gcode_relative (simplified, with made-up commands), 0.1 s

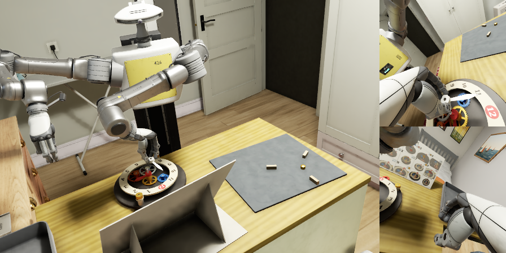R 522 -418 209, 0 1 -100, 100 0 0, 38, tips 14 23 134, 26 78 135, 7 78 136, -11 43 71. L 544 -96 118, 0 0 -100, 69 -72 -1, 16, tips 16 -33 134, 26 -66 136, 6 -65 135, -11 -46 60. Base. Camera 1544 -125 762, -86 17 -48, 25 96 -11

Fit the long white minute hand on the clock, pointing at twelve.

T1 G91 G1 X-0.2 Y-0.4 Z0.0 A0.0 B0.0 C0.0 S38.4
T2 G91 G1 X0.1 Y-4.4 Z-8.0 A0.0 B0.0 C0.0 S1.7
